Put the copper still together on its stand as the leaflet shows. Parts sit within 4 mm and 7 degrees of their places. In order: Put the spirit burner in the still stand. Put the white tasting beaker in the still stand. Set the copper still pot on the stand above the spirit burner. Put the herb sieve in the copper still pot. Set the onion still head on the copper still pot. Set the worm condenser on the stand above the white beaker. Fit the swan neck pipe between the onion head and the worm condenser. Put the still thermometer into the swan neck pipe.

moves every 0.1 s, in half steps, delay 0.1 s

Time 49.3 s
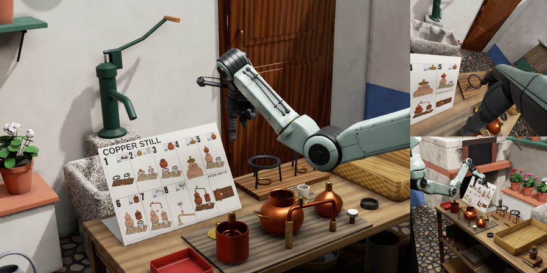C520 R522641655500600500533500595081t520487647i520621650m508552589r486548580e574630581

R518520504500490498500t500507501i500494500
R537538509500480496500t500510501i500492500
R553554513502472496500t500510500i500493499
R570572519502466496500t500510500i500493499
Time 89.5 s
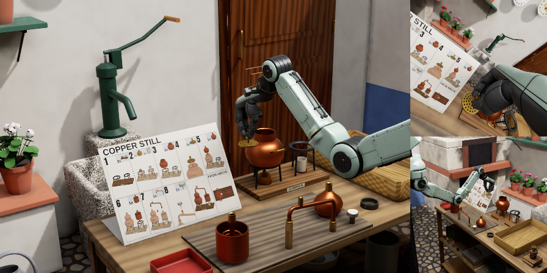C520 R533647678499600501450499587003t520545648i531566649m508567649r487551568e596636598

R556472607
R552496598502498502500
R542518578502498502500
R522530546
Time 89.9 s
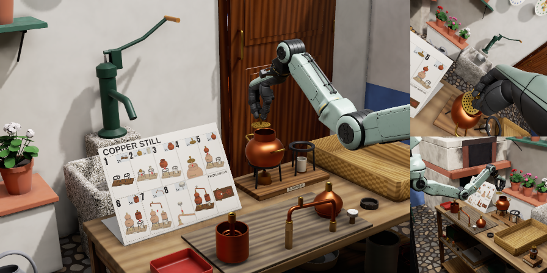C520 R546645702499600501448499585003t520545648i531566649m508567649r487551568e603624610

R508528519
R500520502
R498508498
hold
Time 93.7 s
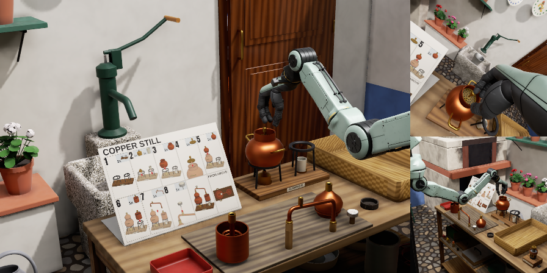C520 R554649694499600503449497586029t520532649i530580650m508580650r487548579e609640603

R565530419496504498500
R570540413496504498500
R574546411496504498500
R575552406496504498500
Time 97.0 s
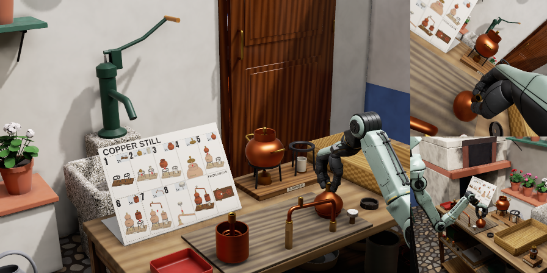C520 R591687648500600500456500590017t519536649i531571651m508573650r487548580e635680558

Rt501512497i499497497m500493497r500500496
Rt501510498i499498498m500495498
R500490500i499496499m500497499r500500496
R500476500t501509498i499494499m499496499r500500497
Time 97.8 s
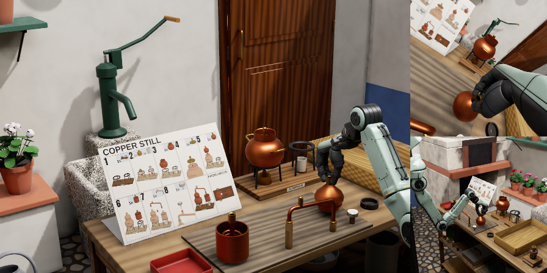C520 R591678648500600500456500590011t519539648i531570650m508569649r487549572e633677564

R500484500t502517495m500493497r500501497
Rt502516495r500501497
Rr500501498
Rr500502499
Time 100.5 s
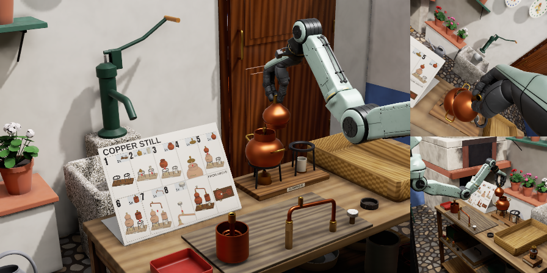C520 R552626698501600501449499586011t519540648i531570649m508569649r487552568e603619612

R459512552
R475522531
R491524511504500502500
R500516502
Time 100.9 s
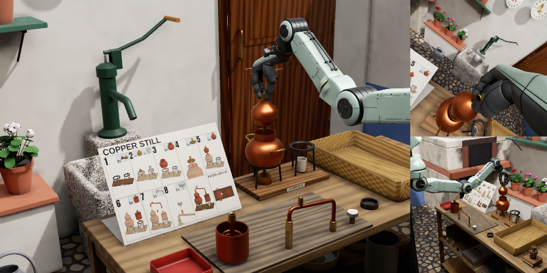C520 R546629705501600502448499586011t519540648i531570649m508569649r487552568e601613613

hold
R502500500t503516495i498492497m499492496
hold
hold
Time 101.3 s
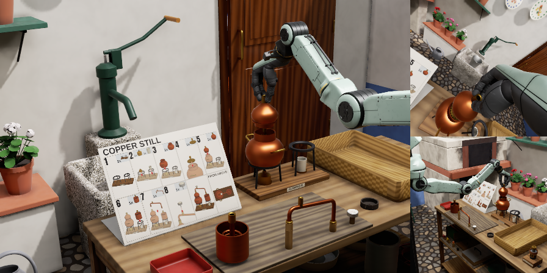C520 R546630705500600503448497586011t520540648i531570650m507569649r487552568e602614613

R502504500
R502510500
R502514498
R500518498
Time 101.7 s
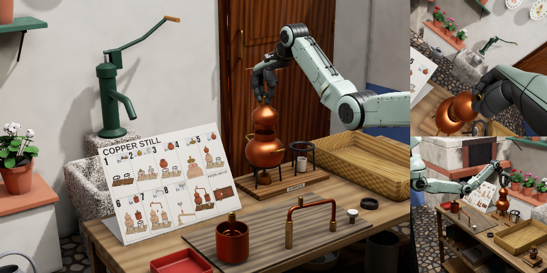C520 R547632705500600503448497586011t520540648i531570650m507569649r487552568e602616613

R500518498
R500518498
R502518500502500500500
R502518500
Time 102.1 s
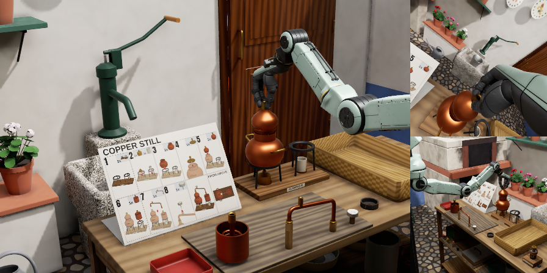C520 R547637705501600504448497586011t520540648i531570650m507569649r487552568e602619612

R500516500
R500512500
hold
hold
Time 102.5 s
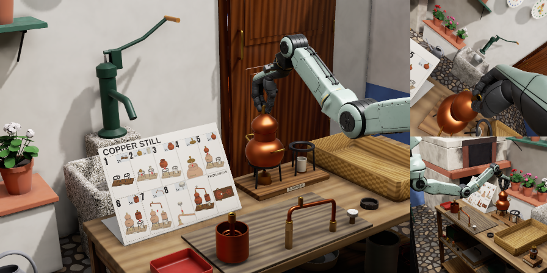C520 R547640705501600504448497586010t520540648i531570650m507568649r487552568e603620611

Rt501512497i498493498m500495498
R500500500t500504499i499498499m500498499
Rt500499500i500501500m500501500
hold
Rt500499500m500501500
Ri500501500
Rt500497500i500503500m500503500
Rt500494500i500507500m500509500r500499503
R500500500r500499506
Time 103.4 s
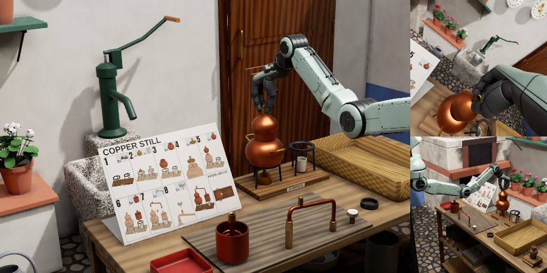C520 R547640705501600504448497586018t519536648i531574650m507572649r487552568e603620611

Rt500498500r500499506
Rm501501500r500499506
R500496500t500499500i500502500m501502500r500498505
R500486500r500498505
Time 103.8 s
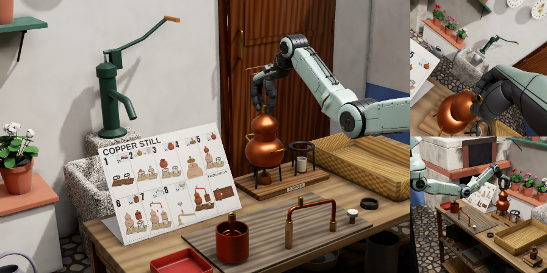C520 R547640705501600504448497586028t519533648i531579650m508579649r487550576e603620611

R500474496
R494458476
R485452453t500498500i500502500m500502500
R477470424498498498500
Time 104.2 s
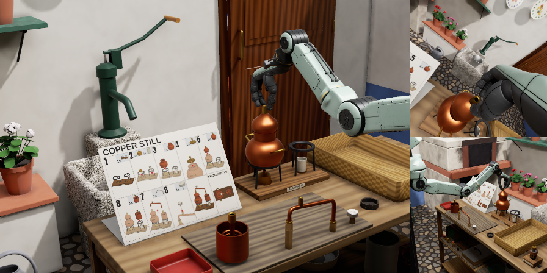C520 R545632700500600504448496586031t519531648i531581650m508581649r487548580e601620610

R470496400498496498500
R467514387498496500500
R465522383498494500500
R466526381496494498500
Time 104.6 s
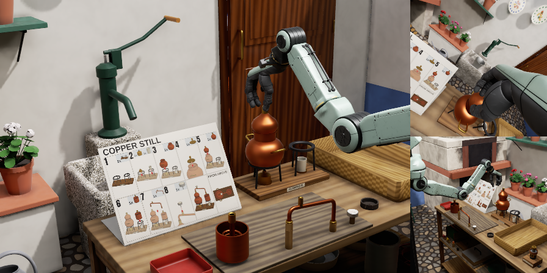C520 R538633677500600504446496584034t519530648i531582650m508583649r487548580e596634600

R466530381496494498500
R464532381496494498500
R464534381496494498500
R467536383496494500500
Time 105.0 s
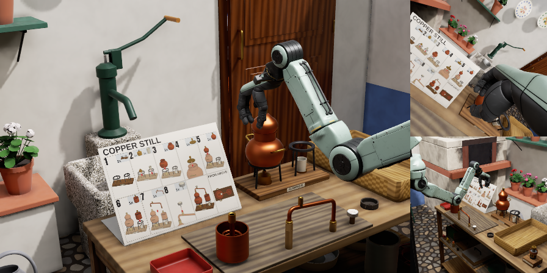C520 R532638655500600503443497582034t519530648i531582650m508583649r487548580e592646586

R467540383
R467542385496496498500
R467542385496494498500
R467546385498494498500
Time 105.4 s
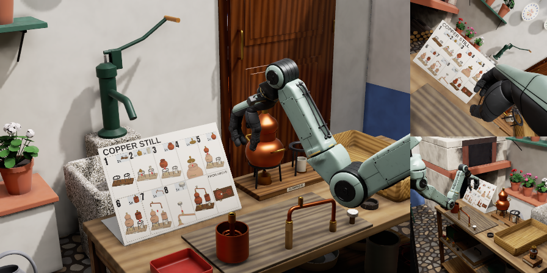C520 R524647629500600502440498580034t519530648i531582650m508583649r487548580e590656570

R469548386498494498500
R469550390496494500500
R470554392496494500500
R473556406498494500500
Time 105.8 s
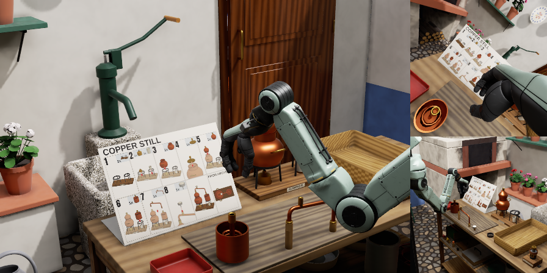C520 R517658604500600501437500577034t519530648i531582650m508583649r487548580e592664555

R479556424498496500500
R487546449
R494534474
R497518492
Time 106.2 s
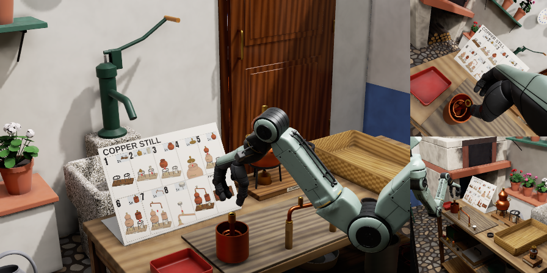C520 R513669590500600500435500576034t519530648i531582650m508583649r487548580e596669547

R500506498
hold
hold
R500510500
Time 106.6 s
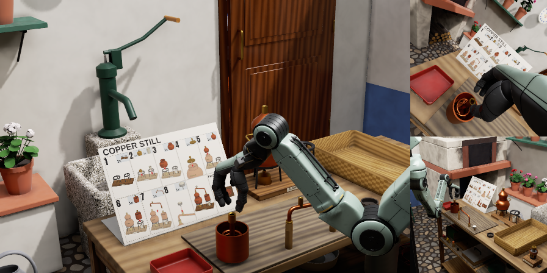C520 R513670589500600500435500576034t519530648i531582650m508583649r487548580e597670547

R500522502
R500532502
R500534502t500501500i500499500m500499500
R502532500t500504500i500495500m500496500
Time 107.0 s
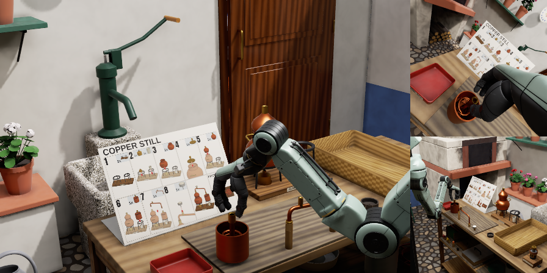C520 R513676590500600499435501576034t519530648i531582650m508583649r487548580e600671546

R500524500
R500512500t500504500i500496500m500496500
R500504498t500501500i500499500m499500500
Rt501508498i499496499m500496499r500500498
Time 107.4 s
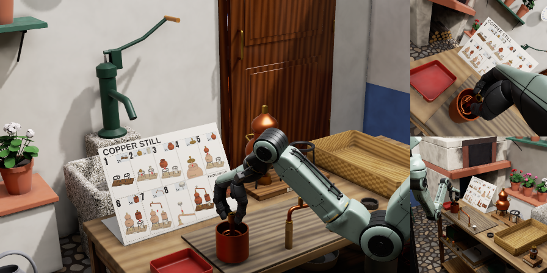C520 R513680589500600500435500576025t519534648i531577650m508578649r487548580e601673545

Rt500501500i500498500m500498500r500500501
Rt500502501i500496501m500497501r500500501
Rm500497501r500500501
Rt500503501i500495500m500496501
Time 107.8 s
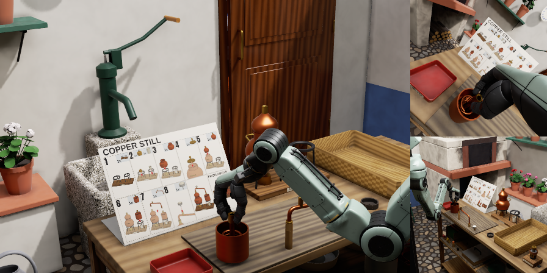C520 R513680589500600500435500576018t520537649i531574651m508575650r487548580e601673545

Rt500505500i500493499m500495500
Rt500505500i500493500m500498500
Rt500505498i499497499m500497498
Rt501515495i498494497m500493496r500500497
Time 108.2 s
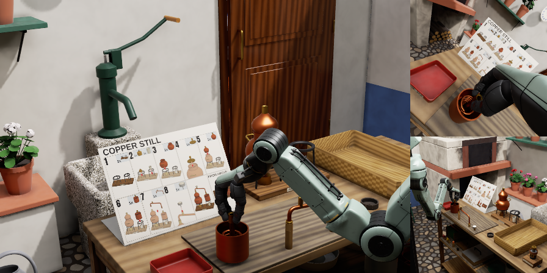C520 R513680589500600500435500576013t520540649i531569651m508573650r487548580e601673545

Rt502523492i498490495m499489495r500500496
Ri498489496
Rr500500496
R500488502t502522492m500489496
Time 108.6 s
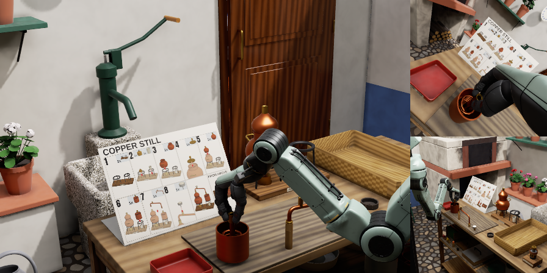C520 R513680589500600500435500576010t520542648i531569650m507572649r487548575e601673545

R500476502i498488496r500500497
R500460500t502523491i497487495m500488495r500501497
R500448500r500501497
R500452500r500501497
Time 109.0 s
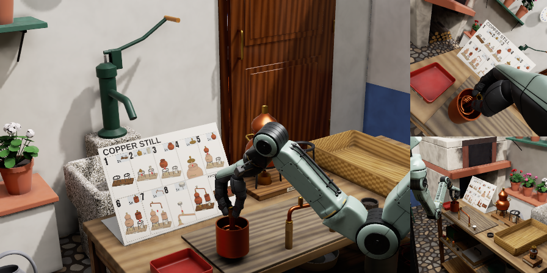C520 R513673589500600500435500576010t520542648i531569650m508572650r487549571e598670546

R502468500r500501497
R500484500
R500492500
Rr500502499
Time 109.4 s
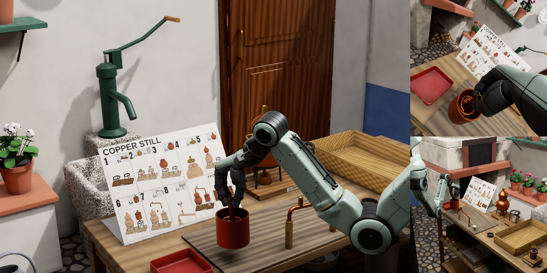C520 R513669590500600500435500576010t520542648i531569650m508572650r487550568e596669547

hold
R500496500
R498486500502500500500
R496468504
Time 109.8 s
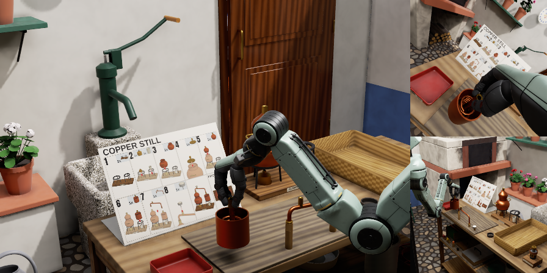C520 R513668590500600500435500576010t520542648i531569650m508572650r487552567e595668547

R491442513500502502500
R484420524500504504500
R480402542502506504500
R479396558505508506500
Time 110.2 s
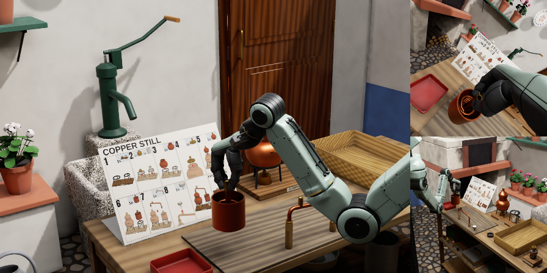C520 R510652595498600501437498577010t520542648i531569650m508572650r487552567e585660553

R483398572505508506500
R488404582505506506500
R494412589505506508500
R501418594507506507500
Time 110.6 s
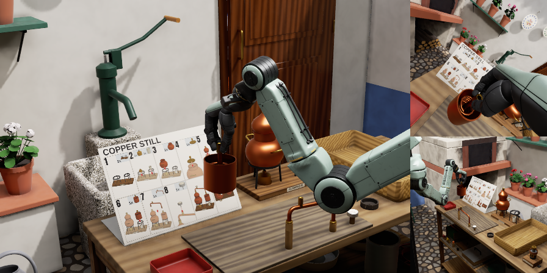C520 R506631613494600504441493581010t520542648i531569650m508572650r487552567e576645565

R510424600507508507500
R516430603507508507500
R522436604507506507500
R526440606507506505500
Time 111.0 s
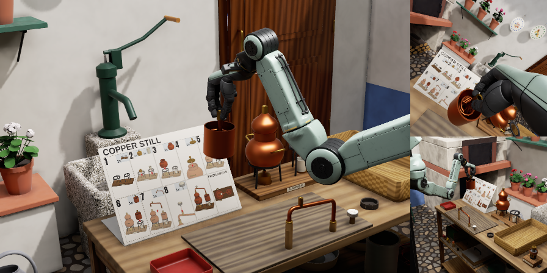C520 R509616636490599509446487583010t520542648i531569650m508572650r487552567e575633579

R532446607507508505500
R539452609506508503500
R543456608506508501500
R547458608506508501500
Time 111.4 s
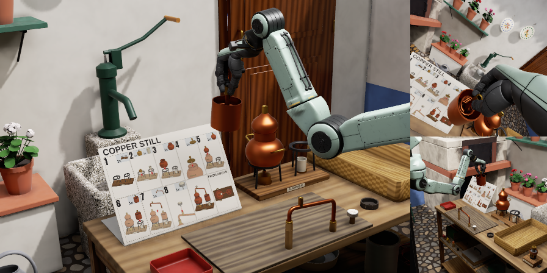C520 R517605660489599513451483586010t520542648i531569650m508572650r487552567e580622593

R552464607504506502500
R558468607504506500500
R562474607502508500500
R564478604502508498500
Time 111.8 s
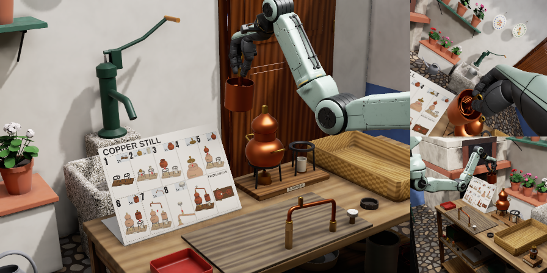C520 R529599684490598514455483588010t520542648i531569650m508572650r487552567e588611605

R568484602500506498500
R572490600500506498500
R578498599500508498500
R581506595498508496500
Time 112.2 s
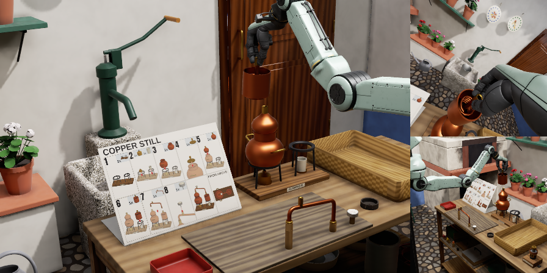C520 R545597707494599513459486590010t520542648i531569650m508572650r487552567e598598615

R585520586498508496500
R588534580498508496500
R587554568496506496500
R584568554496506498500
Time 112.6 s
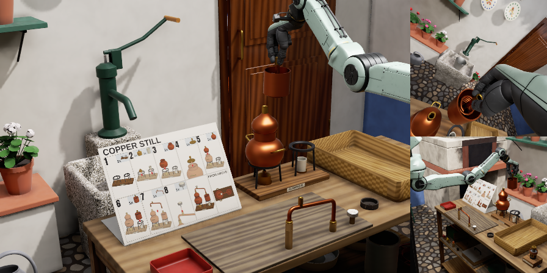C520 R564605724498600509464491593010t520542648i531569650m508572650r487552567e609590622

R576588535496508498500
R566602518496508496500
R551610503496506496500
R537612492496506498500
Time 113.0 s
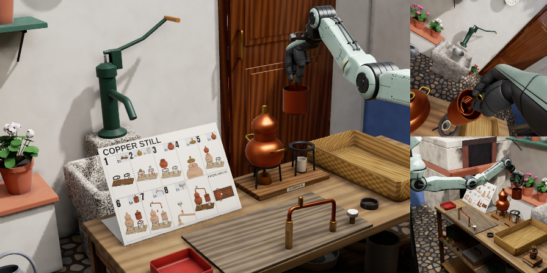C520 R579626729500600505468495595010t520542648i531569650m508572650r487552567e617602623

R527606487498506498500
R517590486m499487494
R507562489500502500500
R503536494
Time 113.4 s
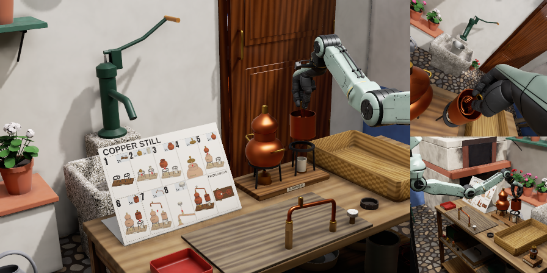C520 R583647727500600504471496596010t520542648i531569650m507571650r487552567e619618619

R502512496
hold
hold
hold
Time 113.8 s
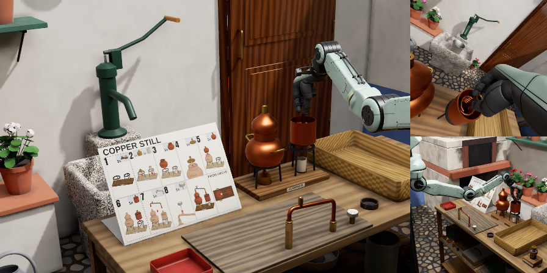C520 R583649726500600504472496596010t520542648i531569650m507571650r487552567e620620618

hold
hold
hold
hold
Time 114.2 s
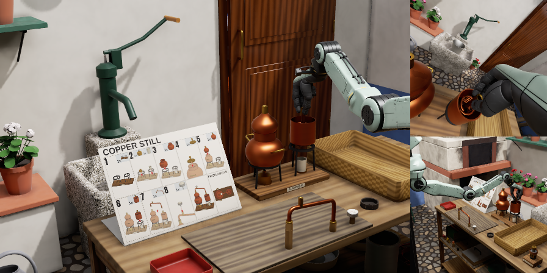C520 R583649726500600504471496596010t520542648i531569650m507571650r487552567e620620618

hold
R500498498
R498504498502500500500t501522492
R498510498
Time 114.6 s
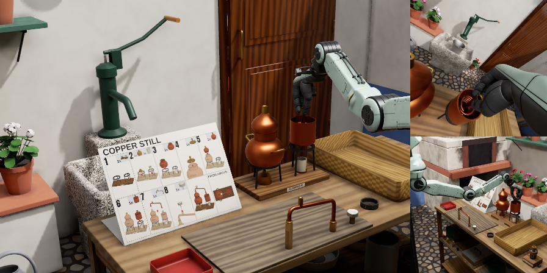C520 R583649726500600504472496596010t520542648i531569650m507571650r487552567e620620618

R498512498502500500500
R500514498
R502514498
hold
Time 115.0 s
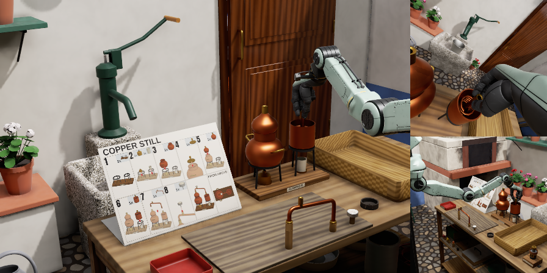C520 R582653726501600505471495596010t520542648i531569650m507571650r487552567e620623617

R500498498
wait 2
R500498500t501517494i498490496m500490495
Rt500506499i499497499m500497499
Rt500499500i500501500m500501500
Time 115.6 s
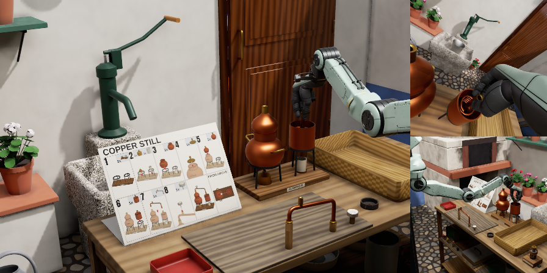C520 R582653726500600505471495596011t519541649i530570650m507572650r487552567e620623617

R500498500
Ri500501500m500501500
Rt500500499
Rt500498500i500503500m500503500
Rt500495500i500507500m500506500r500498503
Rt500495500m501505499r500497507
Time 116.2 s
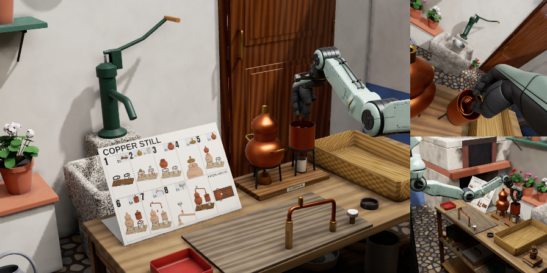C520 R582653726501600505472495596017t519538648i531573650m507575650r487552568e619622617

Rt500497500i500503499m501502499r500497508
Rr500499507
R502498500t500498500i500502500m500501500r500500505
R502488500t500497500i500503500m500502500r500500503
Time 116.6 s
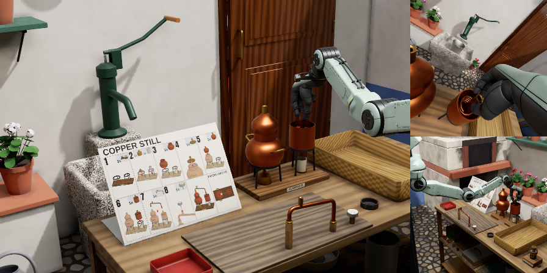C520 R582653726501600505471495596025t519534648i531577649m508578650r487549577e620622617

R500474498r500500502
R498456482i500501500
R496448462t501501500
R495466444500498500500t501503500m500499500
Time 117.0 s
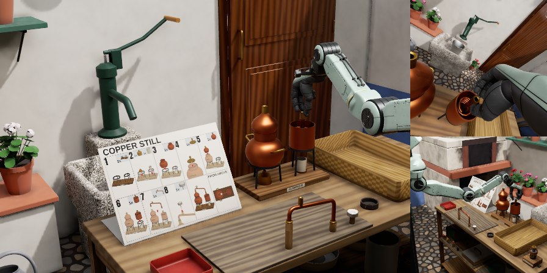C520 R582646724500600506472495596030t519531648i531580650m508580650r487549579e619623617

R493486430500496502500t500501500
R495498424t500501500
R494504416500496502500t500499500i500499500
R493508406500494504500
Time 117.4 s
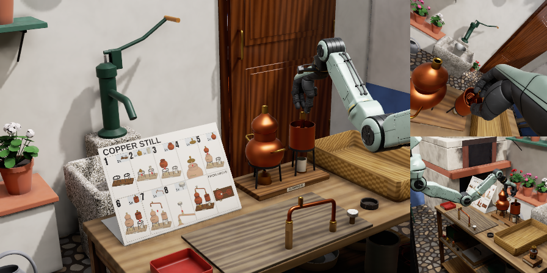C520 R581642709499600507470493595028t520533648i531580650m508579650r487549580e619637609

R492512396498492504500
R491516386498492504500
R491522380498492504500
R491526380498492504500
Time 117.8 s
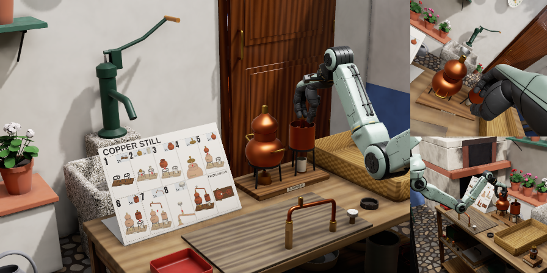C520 R579645686495599509465490593028t519532648i531579650m508579650r487549580e620654596

R491526380498490504500
R493528382499490506500
R493532382499492506500
R493534382498492504500
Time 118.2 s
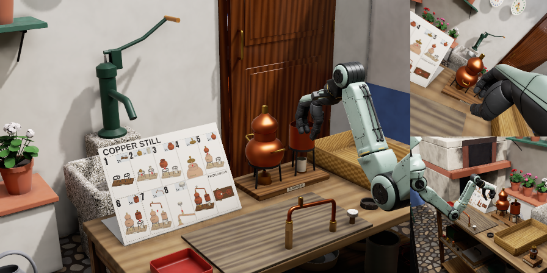C520 R577650660490599510460487591028t519532648i531579650m508579650r487549580e622667579

R491536382498490504500
R491538384498490504500
R491542384499492506500
R491546386499492506500
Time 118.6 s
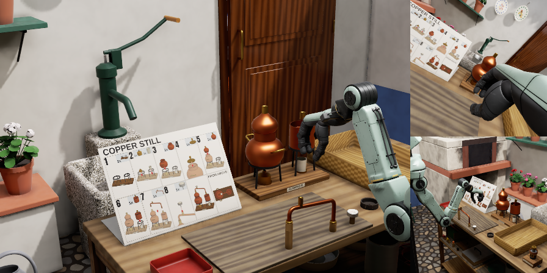C520 R575658635486598510454484588028t519532648i531579650m508579650r487549580e627678559

R494548396498492504500
R496550414498492504500
R496548438
R497538466
